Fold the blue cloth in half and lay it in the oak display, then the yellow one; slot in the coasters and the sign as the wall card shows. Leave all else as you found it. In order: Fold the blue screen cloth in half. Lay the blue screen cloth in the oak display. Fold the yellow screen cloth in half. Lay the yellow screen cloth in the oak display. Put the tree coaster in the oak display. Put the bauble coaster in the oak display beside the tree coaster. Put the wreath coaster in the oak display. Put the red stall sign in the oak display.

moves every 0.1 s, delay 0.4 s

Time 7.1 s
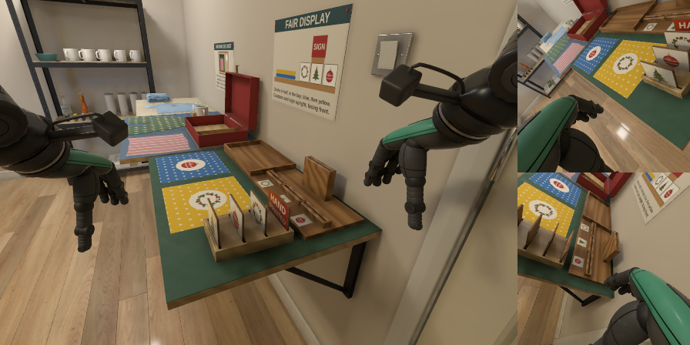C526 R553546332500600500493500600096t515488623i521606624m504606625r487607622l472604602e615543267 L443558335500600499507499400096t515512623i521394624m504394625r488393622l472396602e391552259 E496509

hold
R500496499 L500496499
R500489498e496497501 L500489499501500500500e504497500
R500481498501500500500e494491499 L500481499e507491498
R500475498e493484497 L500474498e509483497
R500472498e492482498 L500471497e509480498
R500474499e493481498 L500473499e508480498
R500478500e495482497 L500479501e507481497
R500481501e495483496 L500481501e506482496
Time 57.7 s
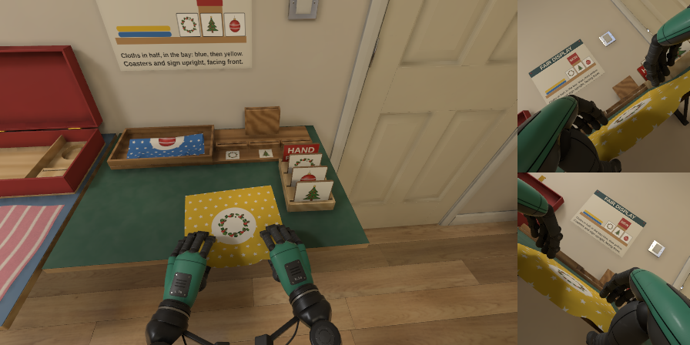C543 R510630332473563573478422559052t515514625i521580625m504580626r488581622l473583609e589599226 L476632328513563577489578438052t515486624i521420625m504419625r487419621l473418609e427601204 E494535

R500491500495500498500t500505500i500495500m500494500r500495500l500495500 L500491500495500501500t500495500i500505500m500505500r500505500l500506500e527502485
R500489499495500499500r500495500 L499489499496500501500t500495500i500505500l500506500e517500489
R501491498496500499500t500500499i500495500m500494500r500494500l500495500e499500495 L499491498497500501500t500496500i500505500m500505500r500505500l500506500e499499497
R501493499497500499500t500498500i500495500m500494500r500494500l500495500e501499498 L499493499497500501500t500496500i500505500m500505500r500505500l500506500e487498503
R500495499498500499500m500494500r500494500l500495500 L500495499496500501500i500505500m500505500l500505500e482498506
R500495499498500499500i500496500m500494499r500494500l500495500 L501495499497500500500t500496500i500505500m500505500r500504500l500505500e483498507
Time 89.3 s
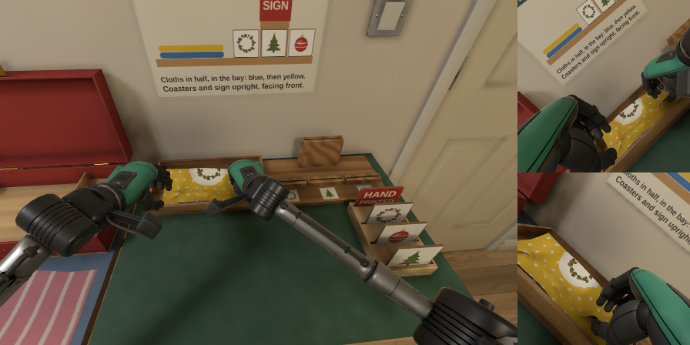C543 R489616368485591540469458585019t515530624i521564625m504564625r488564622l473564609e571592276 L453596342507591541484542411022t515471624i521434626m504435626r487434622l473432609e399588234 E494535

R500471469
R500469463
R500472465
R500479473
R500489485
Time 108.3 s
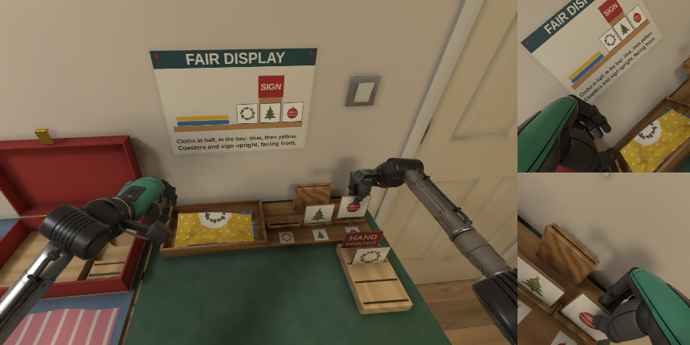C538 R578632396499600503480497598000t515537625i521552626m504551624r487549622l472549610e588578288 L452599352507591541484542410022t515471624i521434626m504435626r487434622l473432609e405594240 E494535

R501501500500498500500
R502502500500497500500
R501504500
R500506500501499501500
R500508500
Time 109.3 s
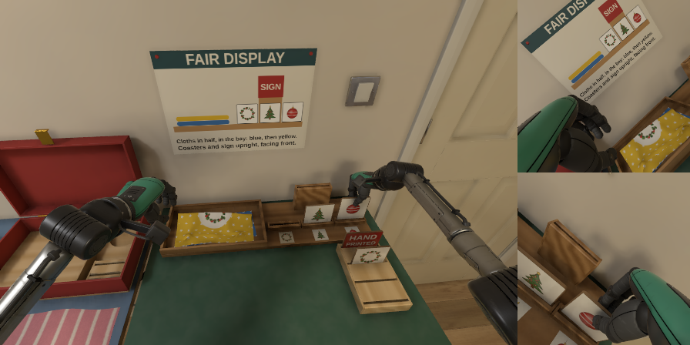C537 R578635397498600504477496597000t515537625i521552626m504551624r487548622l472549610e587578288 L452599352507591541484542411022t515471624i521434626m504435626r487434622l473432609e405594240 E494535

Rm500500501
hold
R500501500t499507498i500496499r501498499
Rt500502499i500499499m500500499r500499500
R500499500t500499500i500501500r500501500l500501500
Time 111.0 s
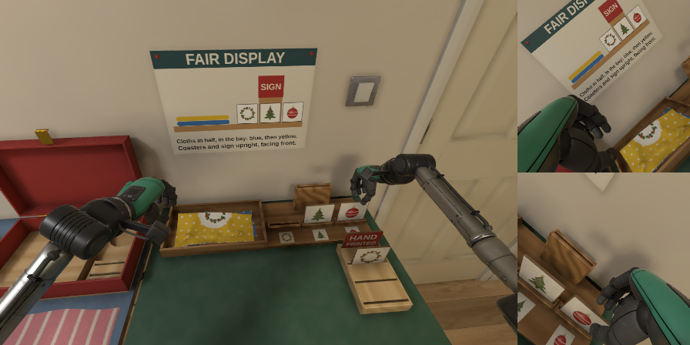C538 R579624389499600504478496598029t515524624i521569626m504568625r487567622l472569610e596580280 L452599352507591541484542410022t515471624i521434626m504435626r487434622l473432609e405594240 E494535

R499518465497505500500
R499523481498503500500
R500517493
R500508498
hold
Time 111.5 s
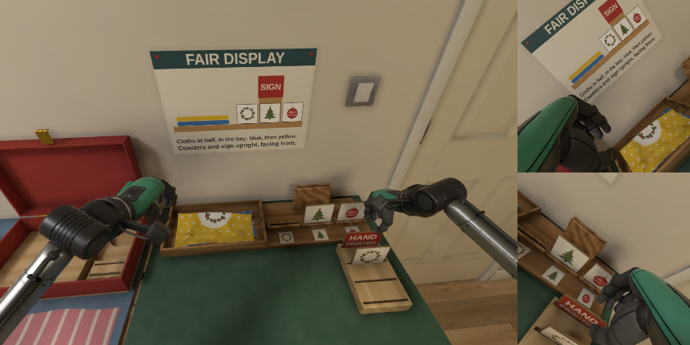C537 R579624361500600502490498599031t515524625i521569625m504569625r487570622l473572610e610582256 L452599352507591541484542411022t515471624i521434626m504435626r487434622l473432609e405594241 E494535

hold
R500506499t500504499i500499500m500498500r501496500l500498500
R500514499t500506499i500496500m500495500r501494500l500495500
R500518499t500506500
R500517500i500496500m500495500r500494500l500495500
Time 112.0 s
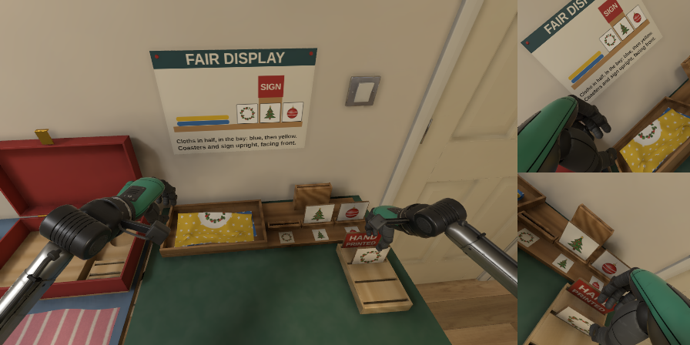C538 R579631356500600500493500600031t515524625i521569625m504569625r487570622l473572610e611583252 L452599352507591541484542410022t515471624i521434626m504435626r487434622l473432609e405594240 E494535

R500516500t500503500i500496500m500495500r500494500l500495500
R500514500t500504500i500496500m500495500r500494500l500494500
R500509500t500504500i500496500m500495500r500494500l500494500
Rt500504500i500496500m500495500r500494500l500494500
Rt500504500i500496500m500495500r500494500l500494500
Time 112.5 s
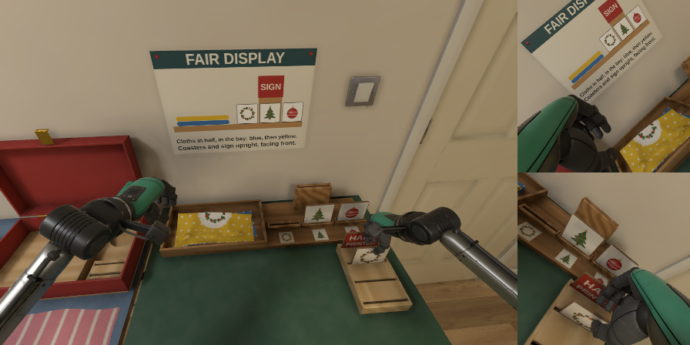C537 R579637356500600500493500600020t515530624i521566625m504564625r488564622l473567610e609585251 L452599352507591541484542411022t515471624i521434626m504435626r487434622l473432609e405594240 E494535

Rt500504500i500496500m500495500r500495499l500494500
Rt500504500i500496500m500495500
Rt500499500i500496500m500496500r500499499
Ri500496500m500497500
Rt500500499i500495500m500500499
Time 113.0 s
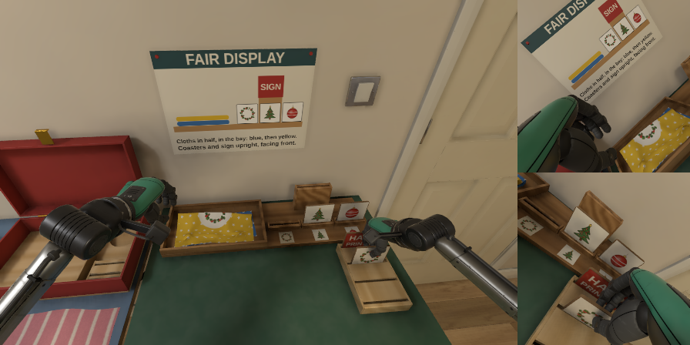C537 R579641356500600500493500600008t515535624i521560625m504556625r488554622l473558610e608586251 L452599352507591541484542411022t515471624i521434626m504435626r487434622l473432609e405594240 E494535

Ri500495500
Rt500507498i500499499m500498499l500496500
R500498500t501511497i500499498m500496499
R500489499
R500478500i499498499l500498499e508491502
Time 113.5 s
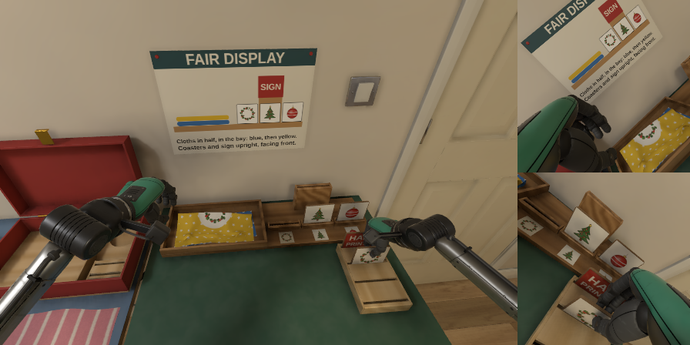C537 R579641356500600500493500600004t515534625i521554625m504552626r488552621l473553610e608586251 L452599352507591541484542411022t515471624i521434626m504435626r487434622l473432609e405594241 E494535

R500467500
R500459501
R498451501t500508498i500497499
R493449503
R477464511500499500500
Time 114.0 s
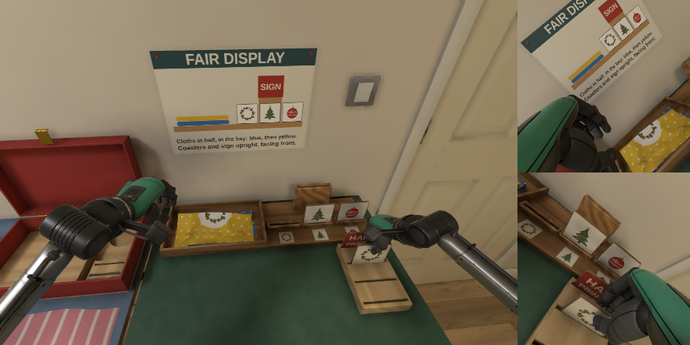C537 R579637355500600500492500600001t515536624i521553624m503552625r488552621l472551610e609585251 L452599352507591541484542411022t515471624i521434626m504435626r487434622l473432609e405594240 E494535

R460482519500498500500
R450495524499498500500
R448499525500498500500
R447502525500498500500
R448504524500498500500
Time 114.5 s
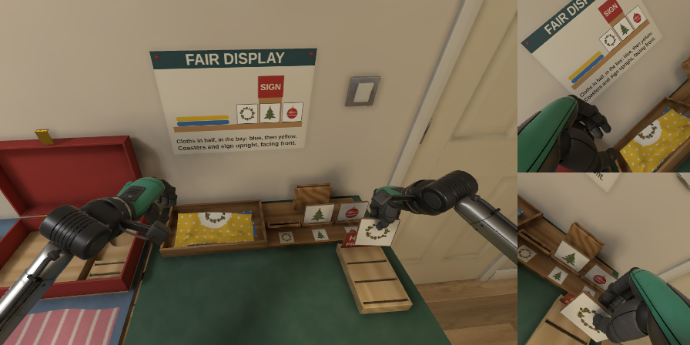C537 R575615358500600501492499600000t515537624i521554625m503551625r488552621l473549609e612580257 L452599352507591541484542411022t515471624i521434626m504435626r487434622l473432609e405594241 E494535

R450512523501497500500
R453521521502496500500t500507498m501496498
R456528520503496501500
R460530521503496501500
R469527524503496501500
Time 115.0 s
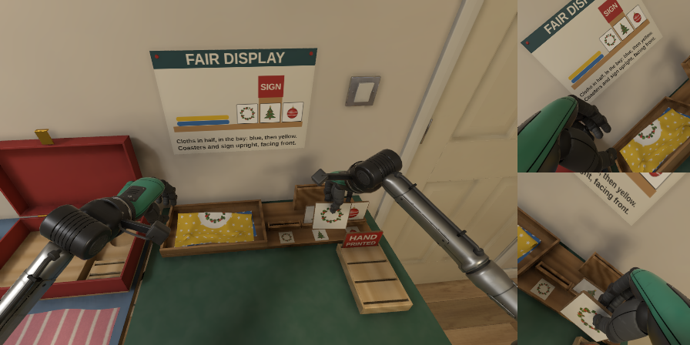C537 R548614371500600499488501599000t515537624i521554625m503552625r488552621l473549609e594586276 L452599352507591541484542410022t515471624i521434626m504435626r487434622l473432609e405594240 E494535

R479522526
R489516526
R496511523501500500500
R500506513
R501503504
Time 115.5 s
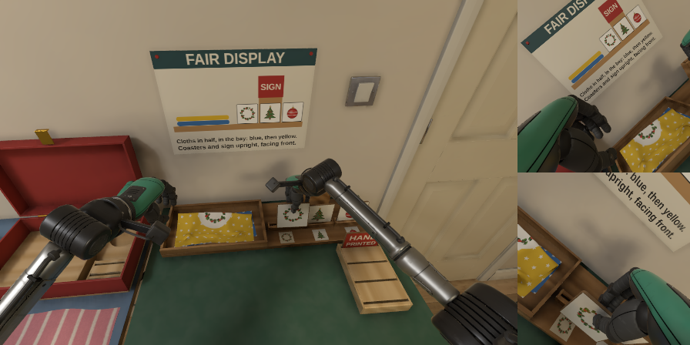C537 R526627383499600502481498598000t515537624i521554625m504551625r488552621l473549609e575587286 L452599352507591541484542411022t515471624i521434626m504435626r487434622l473432609e405594240 E494535

hold
hold
hold
hold
R502500499501499501500
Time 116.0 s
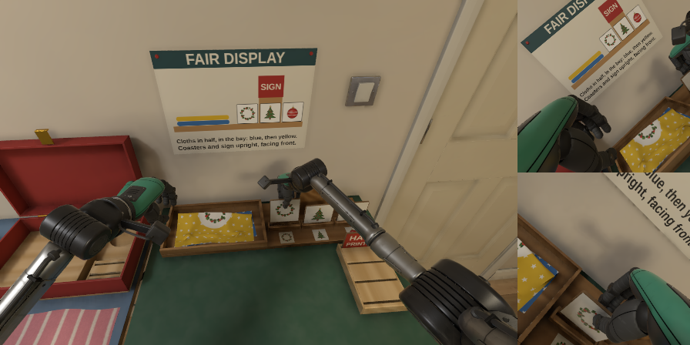C538 R522632392500600503480497598000t515537624i521554625m504551625r488552621l473549609e567584291 L452599352507591541484542410022t515471624i521434626m504435626r487434622l473432609e405594240 E494535

R502500499502498502500
R502501498502497502500
R502502498
R502504499
R500506500
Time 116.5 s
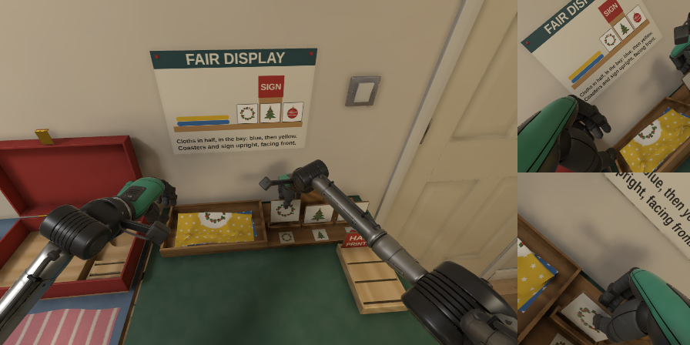C538 R523632392499600504480495598000t515537624i521554625m504551625r488552621l473549609e568584291 L452599352507591541484542410022t515471624i521434626m504435626r487434622l473432609e405594240 E494535

R499509500
R500510500
R500511500t499507498i500497499m500495497
R500511500
R500507499
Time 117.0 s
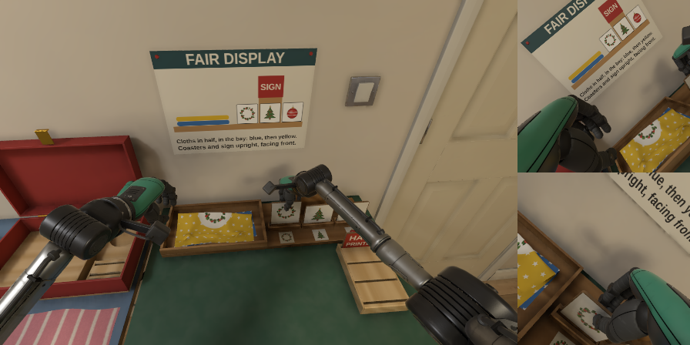C537 R523635391497600506477494597000t515537624i521554625m504551625r488552621l473549609e569585290 L452599352507591541484542411022t515471624i521434626m504435626r487434622l473432609e405594240 E494535

hold
hold
hold
Rt499506498i500498499m500497498
R500499500t500502500i500499500m500499500
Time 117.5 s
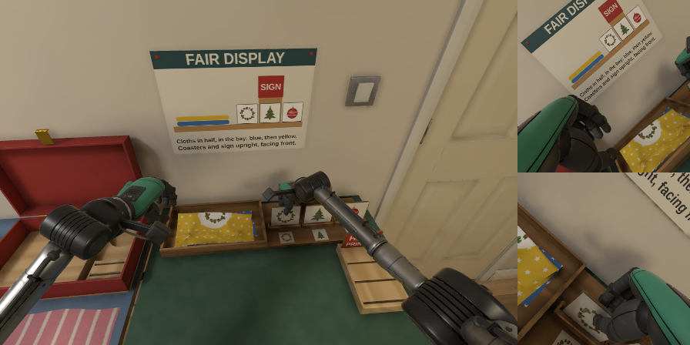C537 R523639392497600506477494597000t515537624i521553625m504551625r488552621l473549609e568586289 L452599352507591541484542411022t515471624i521434626m504435626r487434622l473432609e405594241 E494535

R500497500t500499500i500501500m500501500r500501500
R500493501t500498500i500501500m500501500r500502500l500502500
R500484501t500498500i500502500m500502500r500503500l500503500
R500474499t500498500i500503500m500502500r500503500l500504500
R501469492t500495500i500506500m500507500r500507500l500507500
R503469483t500490500i500511500m500514500r500513500l499515500
R512474471t500490500i500511500m500514500r500513500e529506484
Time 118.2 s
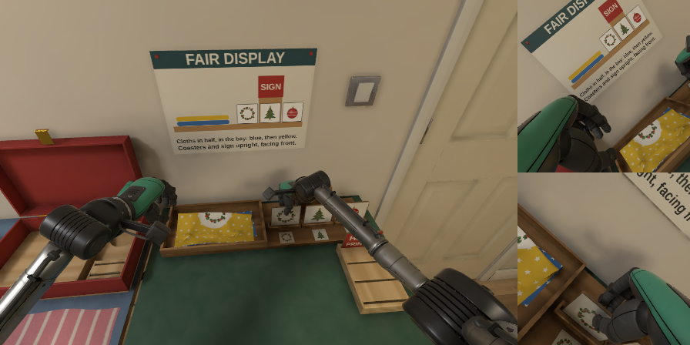C537 R523638391497600506478494597003t515536625i521555625m504552625r488553621l473549609e568586289 L452599352507591541484542410022t515471624i521434626m504435626r487434622l473432609e405594240 E494535

R523481465499501500500t500494500i500508500l498513500e537507478
R538492471498503500500i500504500l500508500e537504477
R550500482498504500500l501505500
R556503489497505499500
R557505490497505499500
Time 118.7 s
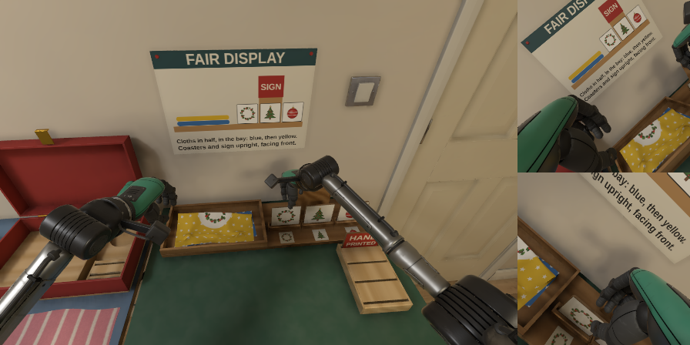C537 R526624385497600506478493597024t515527625i521565625m503565625r488566621l472564609e576587286 L452599352507591541484542410022t515471624i521434626m504435626r487434622l473432609e405594240 E494535

R556505490498505499500
R556505490498504499500
R554506490498504499500
R550509491498504499500
R534517494498503499500
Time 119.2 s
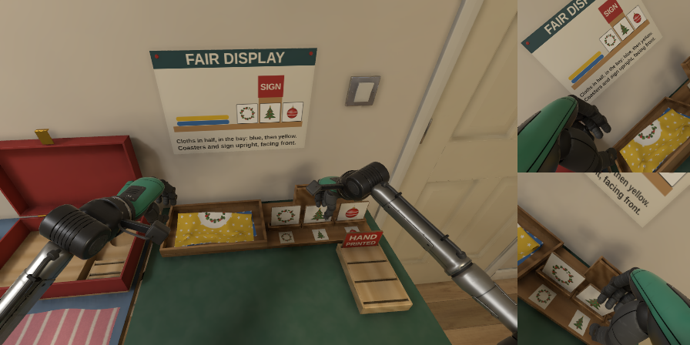C538 R550623374498600504485496599030t515524625i521569625m503569625r488569621l473572609e594587274 L452599352507591541484542411022t515471624i521434626m504435626r487434622l473432609e405594240 E494535

R518522497
R506516499
R501506500
hold
hold
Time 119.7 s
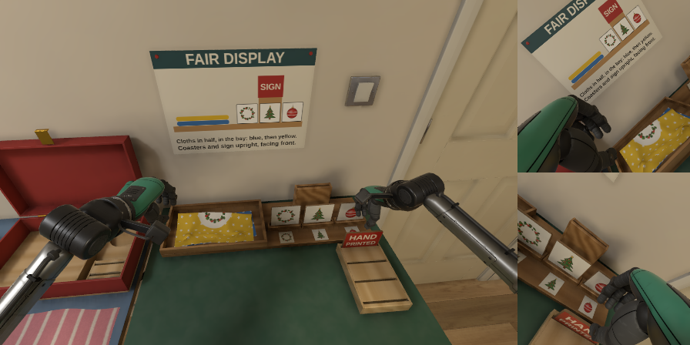C537 R576628370500600501492499600030t515524625i521569625m503569625r488569621l473572609e605583265 L452599352507591541484542411022t515471624i521434626m504435626r487434622l473432609e405594241 E494535

R500506500t500504500i500498500m501497500r500498500l500497500
R500514500t500506500i500496500m501495500r500496500l500495500
R500518500t500506500l500495500
R500517500t500505500i500496500m500495500r500496500l500495500
R500516500t500505500i500496500m500495500r500496500l500495500
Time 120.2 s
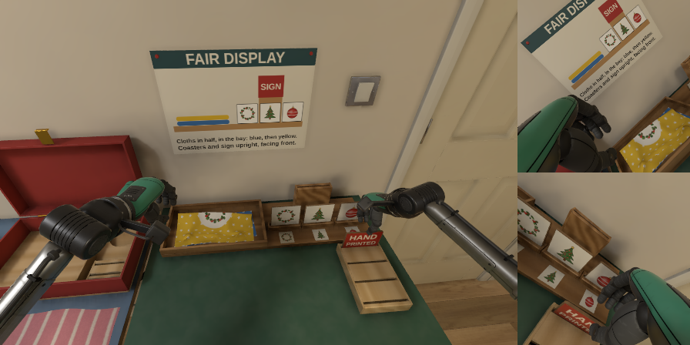C537 R578632369500600500492500600030t515524625i521569625m503569625r488569621l473572609e605584264 L452599352507591541484542411022t515471624i521434626m504435626r487434622l473432609e405594241 E494535

R500514500t500505500i500496500m500495500r500496500
R500509500t500505500i500496500m500495500r500496500l500495500
Rt500505500i500496500m500495500r500496500l500496500
Rt500505500i500496500m500495500r500496500l500496500
Rt500501499i500496500m500495500r500496500l500495500
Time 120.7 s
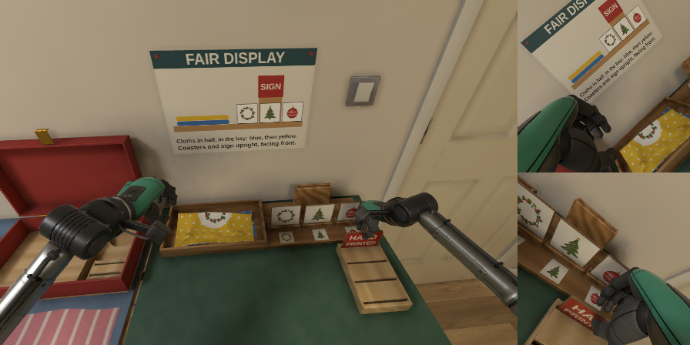C537 R578640369500600500492500600016t515532625i521564625m504562625r488564621l473565609e603586264 L452599352507591541484542411022t515471624i521434626m504435626r487434622l473432609e405594240 E494535

Rt500500499i500496500m500495500r500496500
Ri500496500r500496500l500495500
Ri500495500m500500499r500496500
Ri500495500r500496500
Rt500504499i500499499m500498499r500494500l500496500
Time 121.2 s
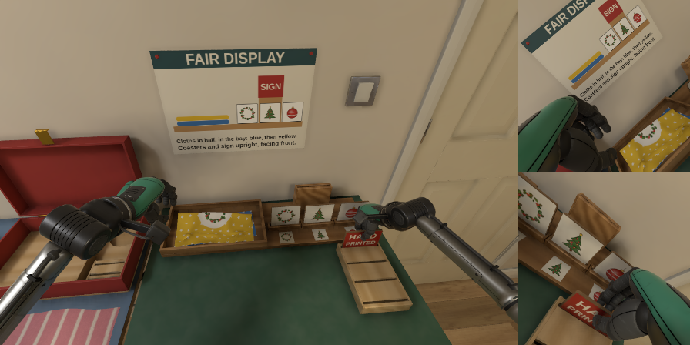C537 R578642369500600500492500600004t515537625i521558625m504554625r488558621l473558609e602586264 L452599352507591541484542411022t515471624i521434626m504435626r487434622l473432609e405594241 E494535

Rt501508497i500498498m500496499
R500498499t501510497r500499500
R500489500r500498499
R500477500
R500464500
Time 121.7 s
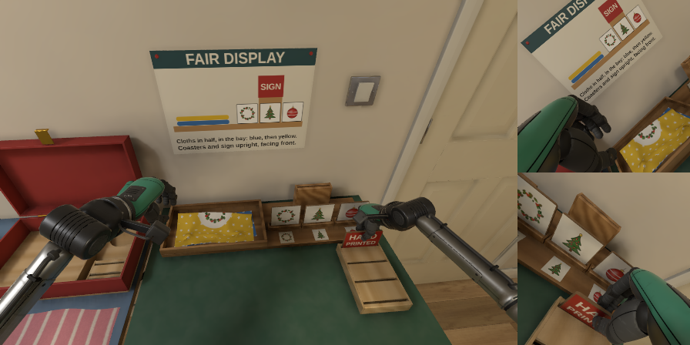C537 R578642370500600500492500600003t515535624i521552626m504553625r488552622l473553609e602586264 L452599352507591541484542411022t515471624i521434626m504435626r487434622l473432609e405594241 E494535

R499454501
R496447505i499497499
R492447511t500507498m500497499
R481460524500498501500
R469476537500497501500
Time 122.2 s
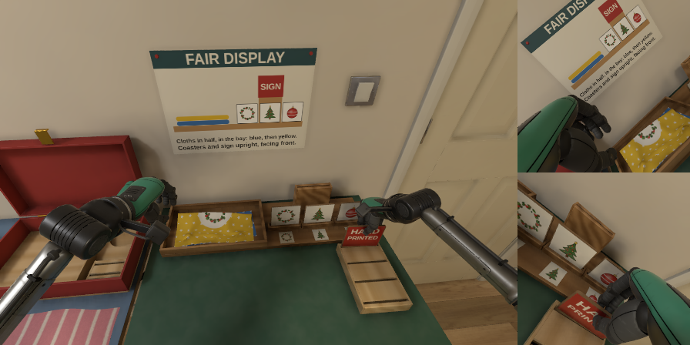C538 R578634369500600500492500600000t515537624i521553625m504551625r487550622l473550609e605584264 L452599352507591541484542410022t515471624i521434626m504435626r487434622l473432609e405594240 E494535

R463489545499496500500
R461494547500496499500
R461496547501497500500
R463497546501497500500
R471500544
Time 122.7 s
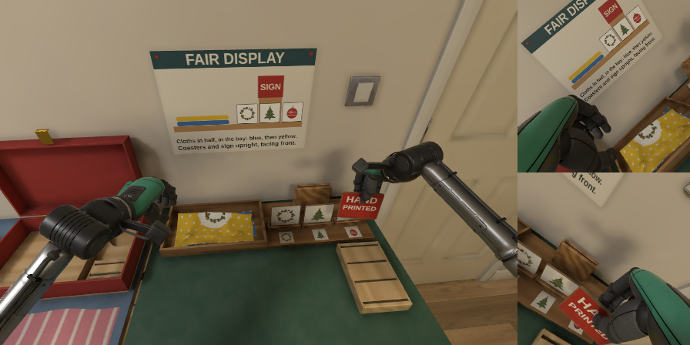C537 R570612379499600500490500599000t515537624i521554625m504551625r487549621l473550609e600580277 L452599352507591541484542411022t515471624i521434626m504435626r487434622l473432609e405594241 E494535

R480504540501498500500
R489507530
R495507522
R499507516
R500504509
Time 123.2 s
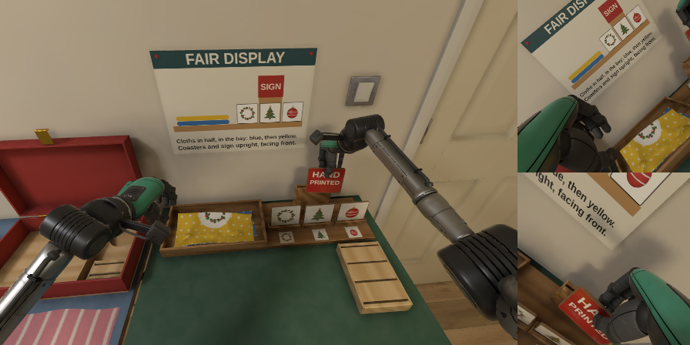C537 R552610404500600499484501599000t515537624i521554625m504551625r487549621l473550609e576570299 L452599352507591541484542411022t515471624i521434626m504435626r487434622l473432609e405594241 E494535

hold
Rt499507498i500497499
hold
hold
hold
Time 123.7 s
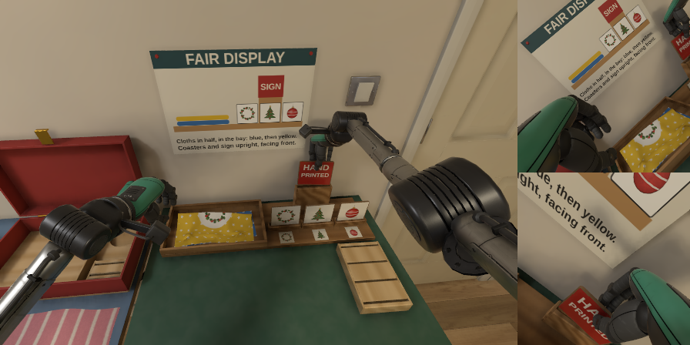C538 R548612415499600499483500598000t515537624i521554625m504551625r487549621l473550609e559552308 L452599352507591541484542411022t515471624i521434626m504435626r487434622l473432609e405594240 E494535

R500501500502497499500
R501501500504494499500
R502502500504493500500
R503502500503494501500
R501501500502496501500
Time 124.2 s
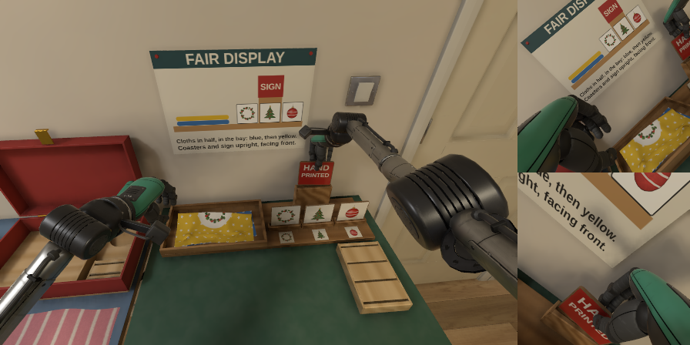C538 R548613415500600500483500599000t515537624i521554625m504551625r487549621l473550609e559552309 L452599352507591541484542411022t515471624i521434626m504435626r487434622l473432609e405594240 E494535

hold
hold
Rt498507498m500496498
hold
R500500499
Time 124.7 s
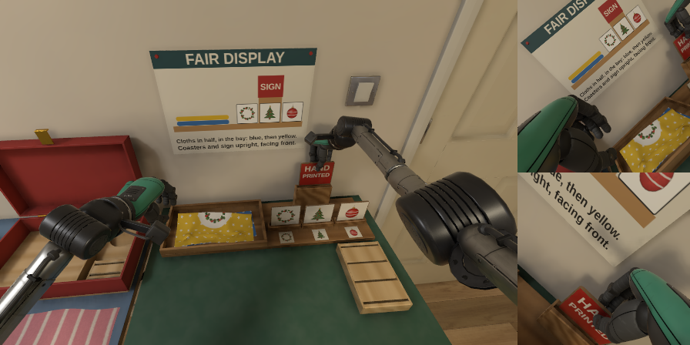C537 R549614415499600506473494596000t515537624i521554625m504551625r487549621l473550609e563558307 L452599352507591541484542411022t515471624i521434626m504435626r487434622l473432609e405594240 E494535

R499501498
R499503499
R500505500
R500507500
R500508499
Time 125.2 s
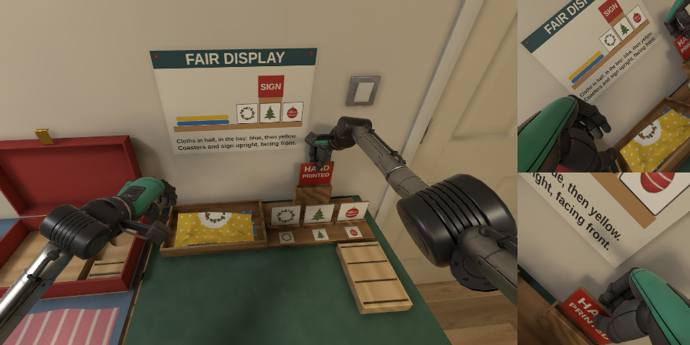C537 R549614415499600506473494596000t515537624i521554625m504551625r487549621l473550609e564558307 L452599352507591541484542411022t515471624i521434626m504435626r487434622l473432609e405594240 E494535

R499509500
R500511500
R499506500
hold
hold
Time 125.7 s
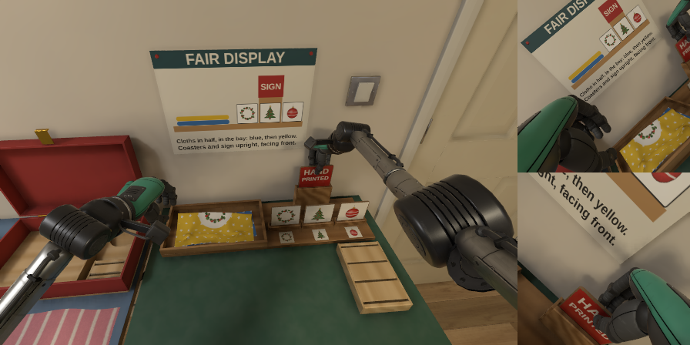C538 R549618415499600506473494596000t515537624i521554625m504551625r487549621l473550609e563558307 L452599352507591541484542411022t515471624i521434626m504435626r487434622l473432609e405594240 E494535

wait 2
Rt499505498i500498499m501497498
R501499500t500502500i500499500m500499500
R501497500t500499500i500501500m500501500r500501500l500501500
R500494500t500499500i500502500m500502500r500502500l500502500
R500487500t500498500i500502500m500502500r500503500l500503500
R500478499t500498500i500503500m500503500r500503500l500503500
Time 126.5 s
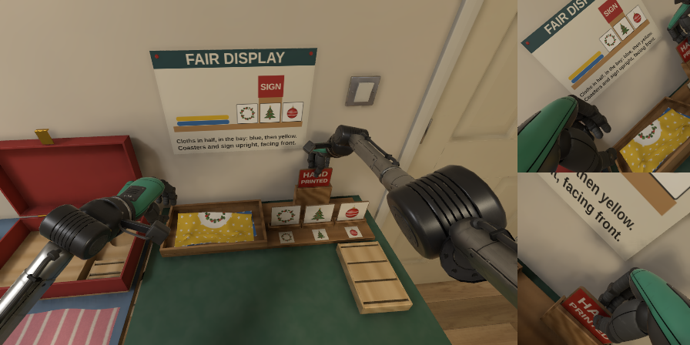C537 R549620415499600506473494596000t515537624i521554625m504551625r487549621l473550609e560555308 L452599352507591541484542411022t515471624i521434626m504435626r487434622l473432609e405594241 E494535

R501473495500501501500t500495500i500506500m500507500r500507500l500506500
R501474489500502501500t500490500i500511500m500514500r500511500l499516500
R503483476499503500500t500485500i500516501m500517500r500515500l500521500
R504492464498504500500m500515500r500518501l500517500e537530476
R505497456497505500500t500493500r500512500l500510500
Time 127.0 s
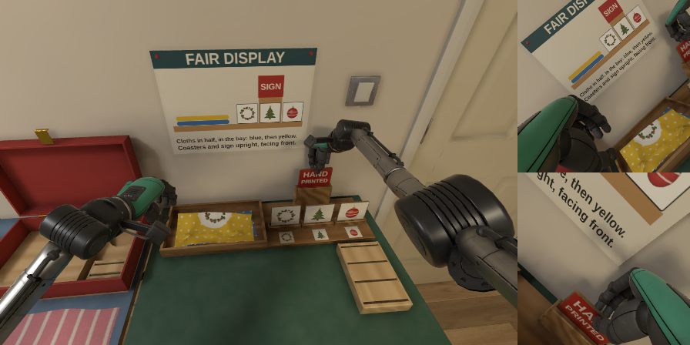C538 R549614415499600506473494596006t515535625i521556625m504553625r487552621l473553609e564559306 L452599352507591541484542410022t515471624i521434626m504435626r487434622l473432609e405594240 E494535

R504497451497506500500r500507500
R505497448497506500500l500502500
R505497447497506500500r500501500
R505497453497506500500
R504498462497505500500
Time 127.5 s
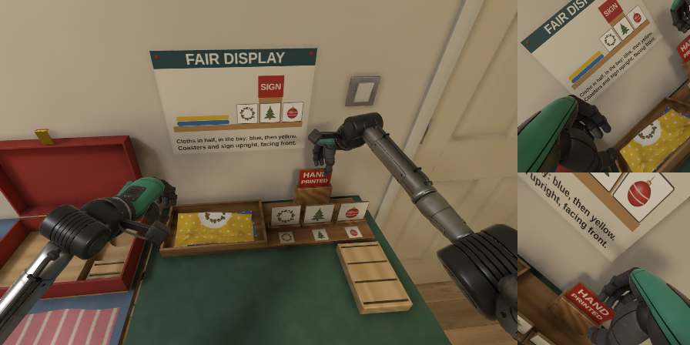C537 R550607401500600505479495598039t515520625i521573626m504573625r487572622l473575609e581573295 L452599352507591541484542411022t515471624i521434626m504435626r487434622l473432609e405594240 E494535

R502499476
R501500490
hold
hold
hold
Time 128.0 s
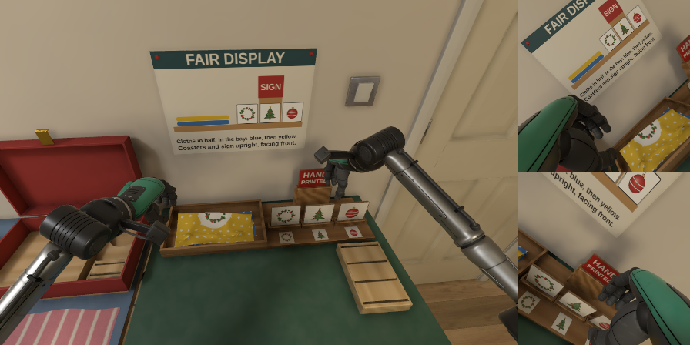C537 R552605376500600502490498599041t515519625i521574626m504574625r487574621l473577609e595582280 L452599352507591541484542411022t515471624i521434626m504435626r487434622l473432609e405594241 E494535

hold
hold
hold
hold
hold
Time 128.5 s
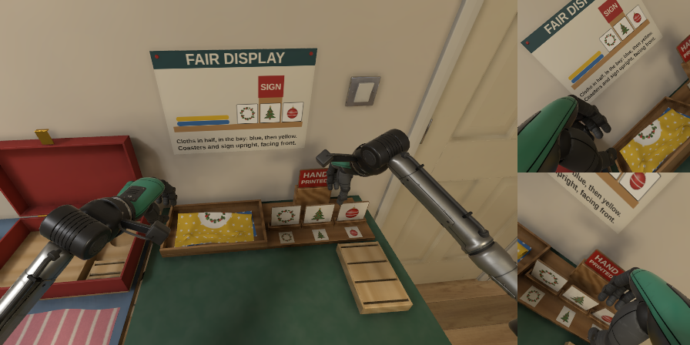C537 R553605373500600500490500600041t515519625i521574626m504574625r487574621l473577609e596582278 L452599352507591541484542410022t515471624i521434626m504435626r487434622l473432609e405594240 E494535

hold
hold
hold
hold
hold
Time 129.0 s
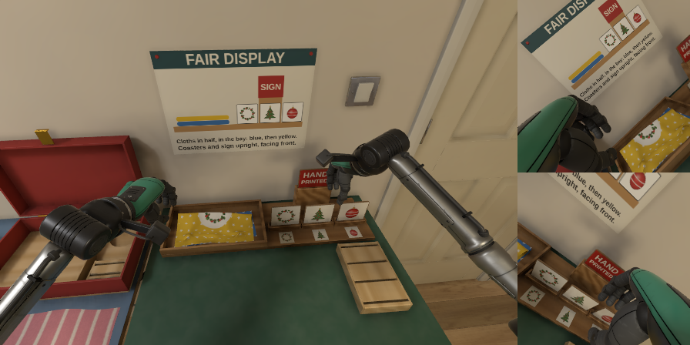C537 R553605373500600500490500600041t515519625i521574626m504574625r487574621l473577609e596582278 L452599352507591541484542411022t515471624i521434626m504435626r487434622l473432609e405594240 E494535

hold
hold
hold
hold
hold
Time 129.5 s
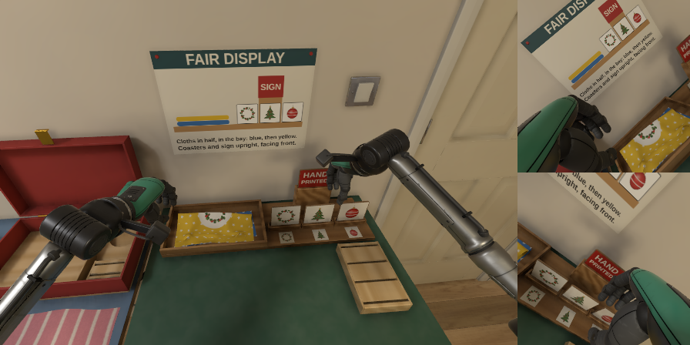C537 R553605373500600500490500600041t515519625i521574626m504574625r487574621l473577609e596582278 L452599352507591541484542411022t515471624i521434626m504435626r487434622l473432609e405594240 E494535

done
